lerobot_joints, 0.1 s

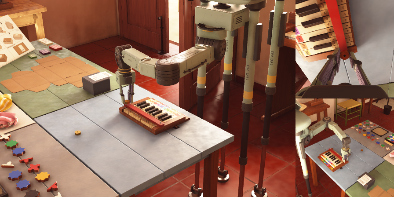R joints -12 92 94 123 91 86 1, 493 -308 67, 0 0 -100, 93 -37 0, 26. Torso joints 611. Base. Camera 1759 1063 999, -64 -62 -45, -68 73 -3
{"j1.pos": -12.1, "j2.pos": 91.6, "j3.pos": 93.7, "j4.pos": 122.6, "j5.pos": 90.7, "j6.pos": 85.9, "j7.pos": 1.4, "grip.pos": 21, "t1.pos": 611.5, "forward.pos": 0.0, "left.pos": 0.0, "turn_left.pos": 0.0}

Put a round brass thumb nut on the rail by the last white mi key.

{"j1.pos": -12.2, "j2.pos": 90.6, "j3.pos": 94.3, "j4.pos": 122.7, "j5.pos": 91.8, "j6.pos": 85.9, "j7.pos": 30.9, "grip.pos": 0, "t1.pos": 616.7, "forward.pos": -0.1, "left.pos": 0.0, "turn_left.pos": 0.0}
